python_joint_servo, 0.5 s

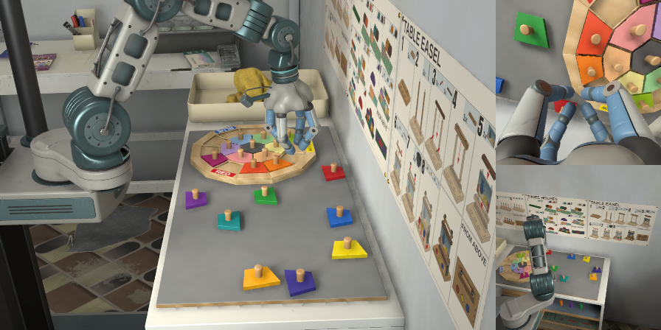R joints 45 -72 24 97 4 53 -40, 573 65 86, 13 2 -99, 44 90 7, 23, tips 0 -23 156, 19 0 155, 0 20 156, -19 0 155. Torso joints 522. Base. Camera 490 -1137 655, -2 89 -46, 100 1 -3
arm.servo_j([0.785, -1.254, 0.415, 1.688, 0.071, 0.917, -0.703])
arm.gripper.move(0.023)
arm.move_thumb(0.000, -0.023, 0.156)
arm.move_index(0.019, 0.000, 0.155)
arm.move_middle(0.000, 0.020, 0.156)
arm.move_ring(-0.019, 0.000, 0.155)
torso.move(0.522)
base.move(0.000, 0.000, 0.000)

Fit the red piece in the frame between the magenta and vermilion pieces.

arm.servo_j([0.766, -1.198, 0.507, 1.640, 0.175, 0.668, -0.490])
arm.gripper.move(0.028)
arm.move_thumb(0.000, -0.023, 0.158)
arm.move_index(0.023, 0.000, 0.158)
arm.move_middle(0.000, 0.023, 0.158)
arm.move_ring(-0.024, 0.000, 0.158)
